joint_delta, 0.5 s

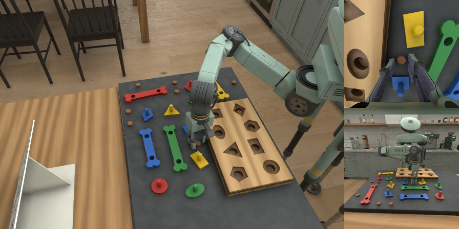R joints 30 108 -77 113 -69 94 -39, 597 211 24, 0 0 -100, 82 57 0, 32. Torso joints 455. Base. Camera 555 789 822, 15 -64 -75, -98 -22 -1

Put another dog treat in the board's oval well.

R499502502499502501501486 B500500500
